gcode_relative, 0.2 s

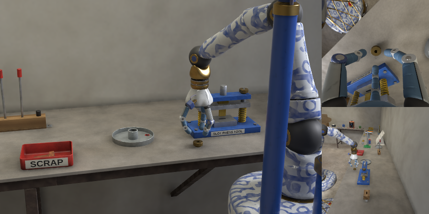R 410 179 63, 0 -1 -100, 93 37 0, 48, tips 0 -32 146, 28 16 147, -28 16 147. Base. Camera -1044 708 657, 92 -25 -32, -26 -97 0

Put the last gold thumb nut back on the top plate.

G91 G1 X-1.1 Y1.9 Z-12.2 A0.1 B0.1 C3.2 S47.9
